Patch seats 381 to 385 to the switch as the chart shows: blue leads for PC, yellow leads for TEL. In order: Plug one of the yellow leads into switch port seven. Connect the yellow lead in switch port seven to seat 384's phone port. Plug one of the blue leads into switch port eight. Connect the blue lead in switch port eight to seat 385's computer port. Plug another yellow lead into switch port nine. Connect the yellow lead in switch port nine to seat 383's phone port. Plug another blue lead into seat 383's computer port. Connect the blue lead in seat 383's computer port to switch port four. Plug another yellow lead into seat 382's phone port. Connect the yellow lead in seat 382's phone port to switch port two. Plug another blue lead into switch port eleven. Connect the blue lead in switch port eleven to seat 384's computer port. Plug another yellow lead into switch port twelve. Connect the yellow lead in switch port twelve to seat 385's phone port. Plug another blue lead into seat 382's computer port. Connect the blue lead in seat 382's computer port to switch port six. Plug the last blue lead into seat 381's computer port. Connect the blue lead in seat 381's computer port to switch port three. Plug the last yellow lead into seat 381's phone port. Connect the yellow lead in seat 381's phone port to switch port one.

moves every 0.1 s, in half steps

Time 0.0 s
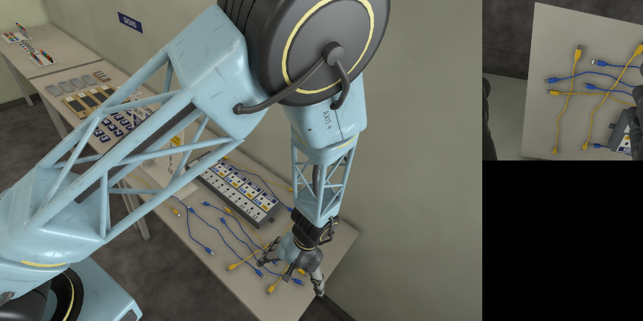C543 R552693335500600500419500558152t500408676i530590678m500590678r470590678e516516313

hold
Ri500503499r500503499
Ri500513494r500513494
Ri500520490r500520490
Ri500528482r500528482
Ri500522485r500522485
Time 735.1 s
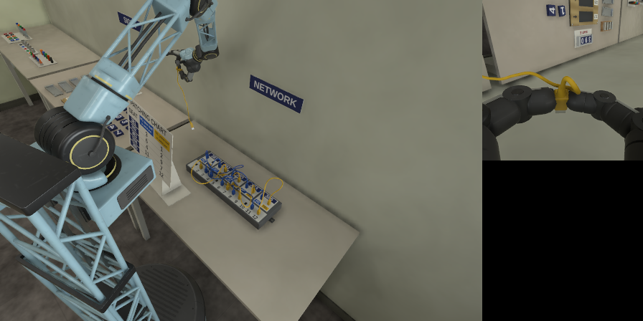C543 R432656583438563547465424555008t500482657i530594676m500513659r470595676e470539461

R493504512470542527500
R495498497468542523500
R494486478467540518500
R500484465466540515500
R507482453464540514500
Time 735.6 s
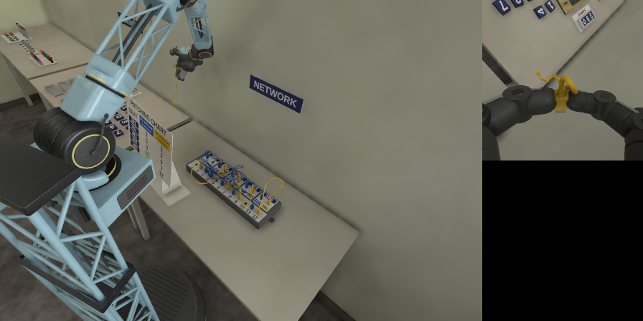C543 R431655581445566551505442581008t500482657i530594676m500513659r470595676e462532460

R519488444463540516500e461446472
R539510437465536517500e484466477
R557538434469532517500e508490486
R568556435476524518500e527510493
R569564438481518517500e541524496
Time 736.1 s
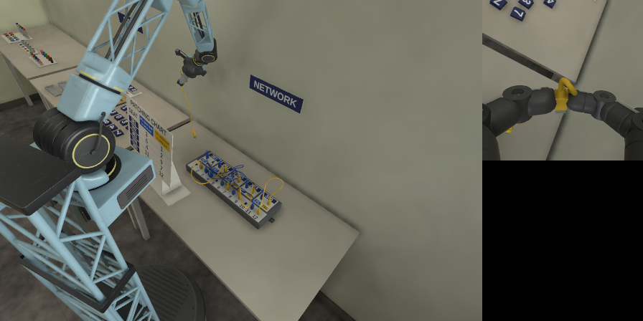C543 R442660564449572548539470587008t500482657i530594676m500513659r470595677e460525454

R566568439484514516500e552536498
R565572441485512517500e558542499
R562574441490510517500e564548498
R559574442493508517500e569554494
R557576438494508518500
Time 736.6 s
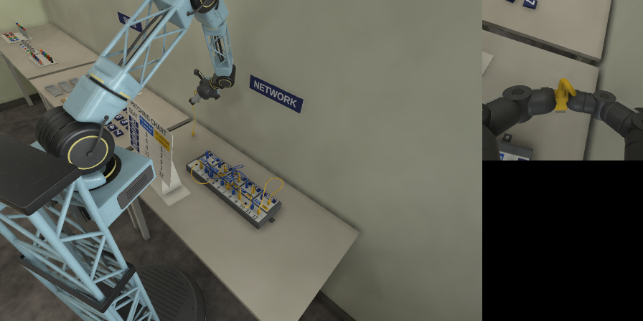C543 R458679548443569545552487584008t500482657i530594676m500513659r470595677e476537453

R556576436496508519500
R551578433499508518500
R548576433499508518500e578570474
R545576431501508519500
R542578427502510520500
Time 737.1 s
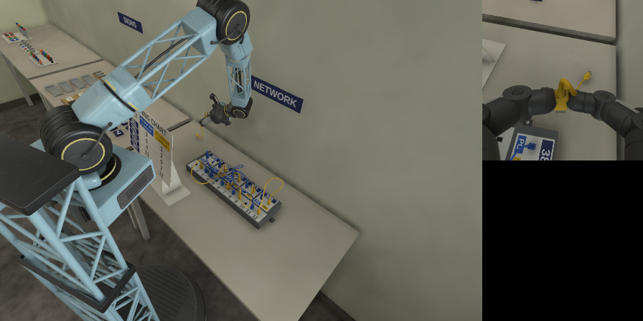C543 R471699531436559549559497580008t500482657i530594676m500513659r470595677e496555448

R539580425503512518500
R534580425503512518500e573588450
R528582428505512519500
R524588435506512517500
R515598458504508509500e543604474
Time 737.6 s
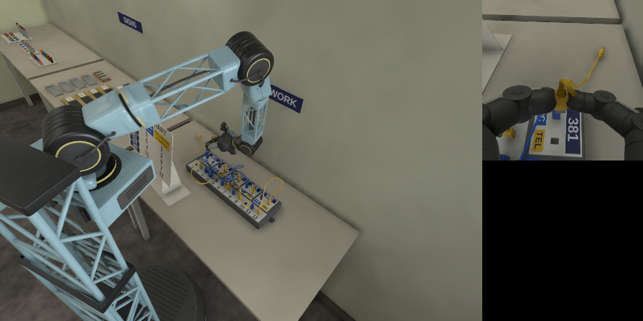C543 R480720512433546558567505574008t500482657i530594676m500513659r470595677e514579436

R505602480e527600490
R499590495500502500500
R500568500
R500536500
hold
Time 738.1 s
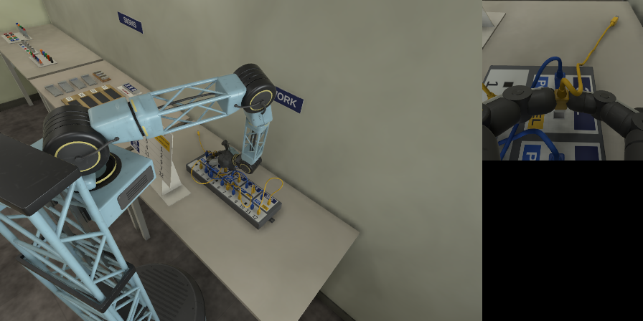C543 R480740510433544560569506573008t500482657i530594676m500513659r470595677e518599436

R500500500
R500498500500500500500
R500500500
hold
hold
R500504500495500497500
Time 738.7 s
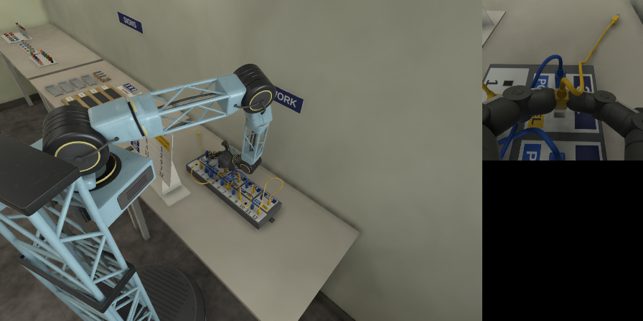C543 R480741510433545560569506573008t500482657i530594676m500513659r470595677e517599436

R501510498491498495500
R500510500493498496500
R497508501
R499508502
R497510501
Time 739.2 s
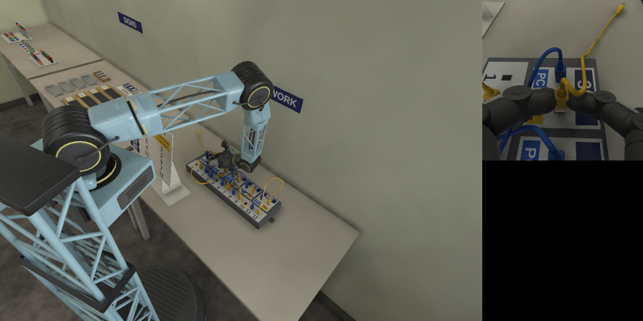C543 R480743510434549557568507573008t500482657i530594676m500513659r470595677e516598439

R497510501
R497508501
hold
hold
R500508500
R500510500
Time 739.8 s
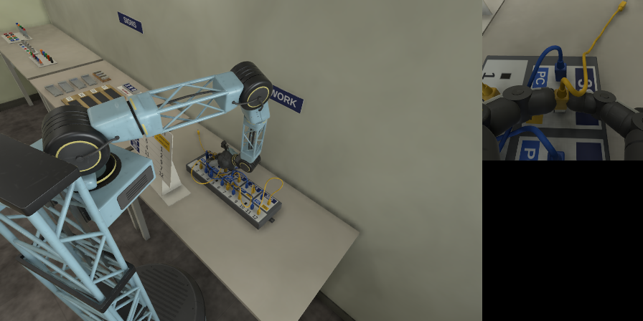C543 R480744510434550556568507573008t500482657i530594676m500513659r470595677e515599440

hold
hold
R497508501
R498510499
R500510500
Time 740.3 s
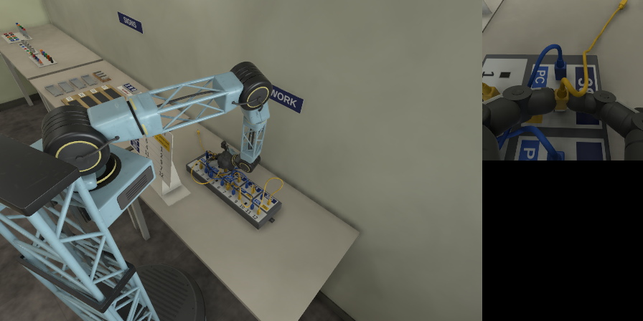C543 R480745510434550556568507573008t500482657i530594676m500513659r470595677e515599440

R500510500
hold
hold
R497504501
R497500501e507504488
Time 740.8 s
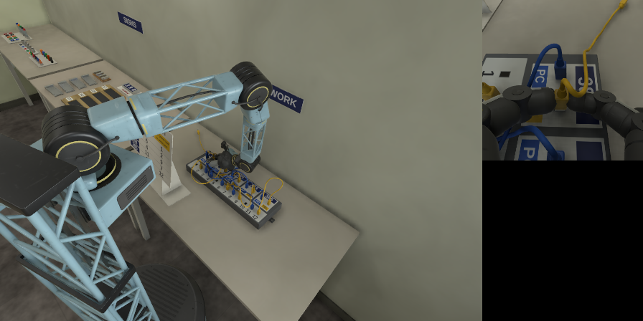C543 R480745510434550556568507573008t500482657i530594676m500513659r470595677e515599440

Re510508483
R500500500
R500500500
hold
hold
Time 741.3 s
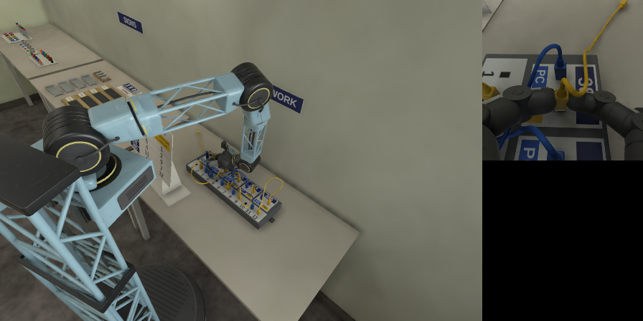C543 R480745510434550556568507573008t500482657i530594676m500513659r470595677e516599439

R500504500
R499510502
R497514501
R497516501
R499520502
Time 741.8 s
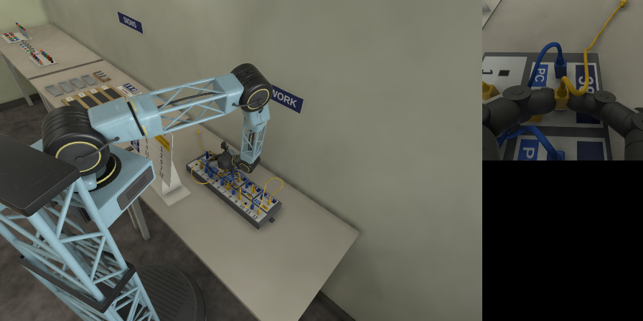C543 R480746510434550556568507573008t500482657i530594676m500513659r470595677e516600439

R498518503
R499512502503502502500
hold
hold
hold
R500502500
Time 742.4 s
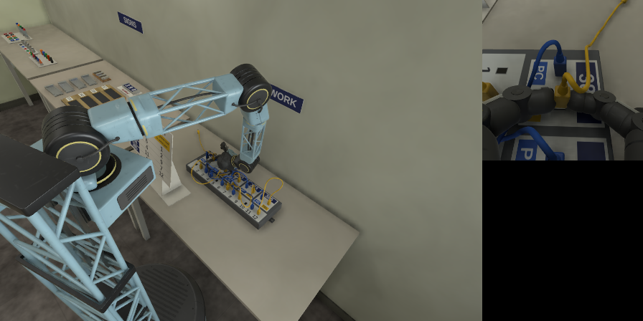C543 R479747510435551556568507573008t500482657i530594676m500513659r470595677e515601440

R501500498t500512494i500507497m500481489r500506497
R501500498t500504498i500516492m500494496r500517491
R500498500t500497500i500522487m500505500r500528482
R498484499t500496501m500507501r500522485
R498470499i500515489m500507500r500513489
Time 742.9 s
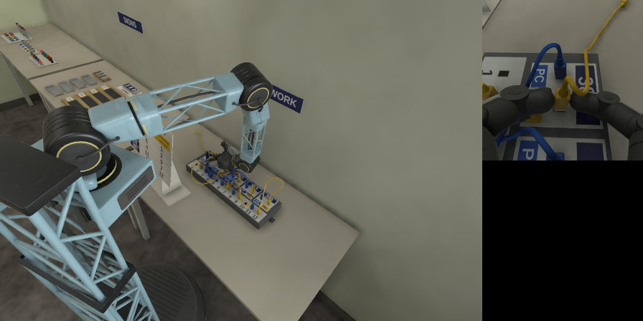C543 R480745510434550556568507573016t500479658i530615664m500518660r470621661e515600440

R498466496t500497500r500506495
R497472498t500499500i500507494m500501500r500504496
R497484498i500504497
hold
R500498500m500499500r500504496
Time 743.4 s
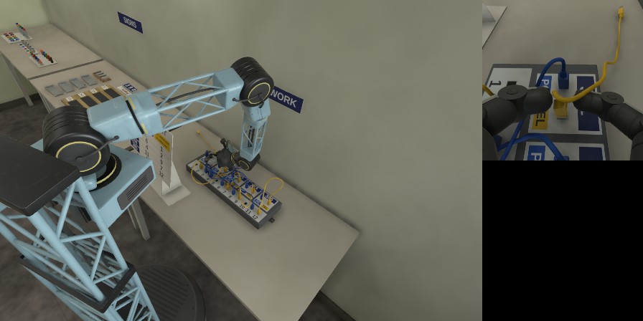C543 R479740510434549557568507573020t500478658i530625657m500520660r470622660e515595439

Rm500499500
hold
Rt500503500m500497500r500503497
Rt500505500m500495500
Rm500495500
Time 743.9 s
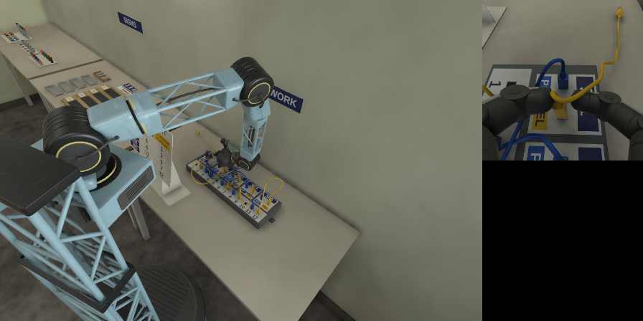C543 R479740510434549557568507573014t500480658i530625657m500517660r470621660e515595439

Rt500504500m500495500
Rt500504500m500495500
Rm500495500
Rt500504500m500494500
Rt500504500m500494500
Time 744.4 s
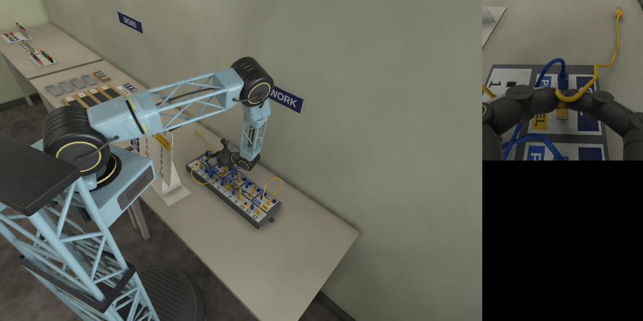C543 R479740510434549557568507573004t500484658i530625657m500511661r470621660e515595439

Rt500505499m500497499
Rt500502498m500496497
Rt500506496i500497502m500488493r500501499
Rt500510493i500493506m500481488r500497502
Rt500512493i500493506m500479487r500494505
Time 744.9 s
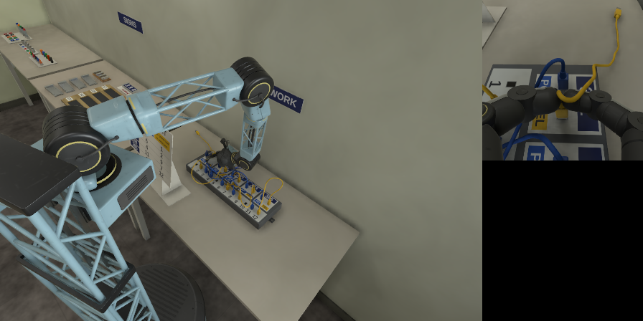C543 R479740510434549557568507573000t500486658i530621660m500509660r470617664e515595439

Ri500492506r500493505
Ri500492506m500481488r500495504
Ri500492506r500496503
Ri500492505r500494504
Ri500492505r500497502
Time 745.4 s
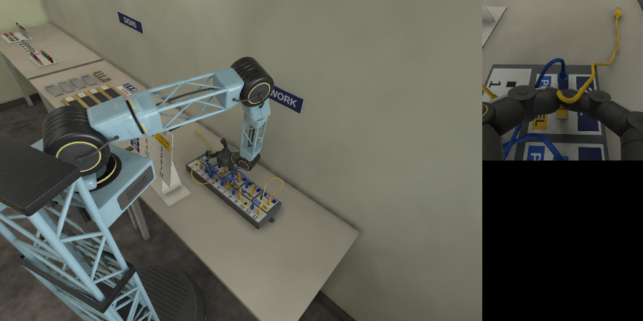C543 R479740510434549557568507573000t500486657i530608669m500509660r470608670e515595439

R500502500i500492505
R500508500i500492504r500499501
R500512500
R500516500
R499518502i500495502r500501500e505518496
